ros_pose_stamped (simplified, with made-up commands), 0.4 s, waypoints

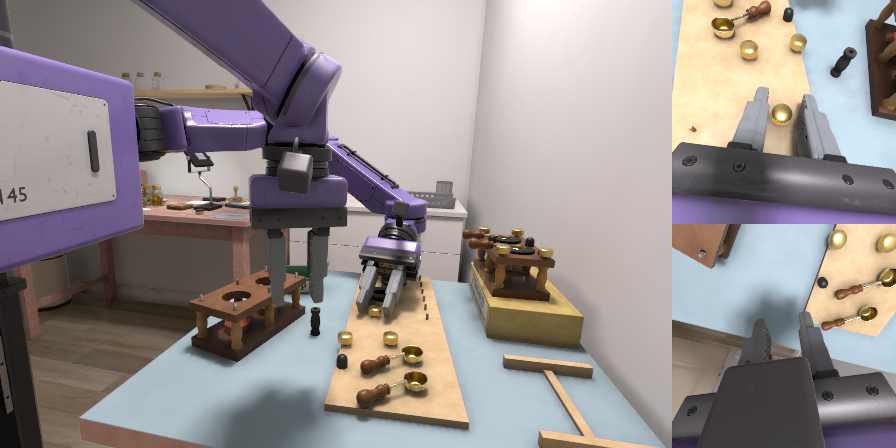R 448 -47 113, 0 0 -100, 92 39 0, 31. L 532 124 29, -24 -80 -55, -96 28 0, 31. Base. Camera 535 -414 263, -12 97 -20, 99 13 2
right_pose: {position: {x: 0.4482, y: -0.0465, z: 0.1132}, orientation: {x: 0.553, y: 0.833, z: -0.002, w: 0.001}}
right_gripper: {position: 0.0310}
left_pose: {position: {x: 0.5323, y: 0.1241, z: 0.0289}, orientation: {x: 0.527, y: -0.704, z: 0.285, w: 0.382}}
left_gripper: {position: 0.0312}
base: {forward: 0.0000, left: 0.0000, turn_left: 0.000}

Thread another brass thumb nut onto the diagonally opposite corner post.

right_pose: {position: {x: 0.4483, y: -0.0466, z: 0.1132}, orientation: {x: 0.553, y: 0.833, z: -0.002, w: 0.001}}
left_pose: {position: {x: 0.5322, y: 0.1249, z: 0.0504}, orientation: {x: 0.468, y: -0.831, z: 0.207, w: 0.218}}
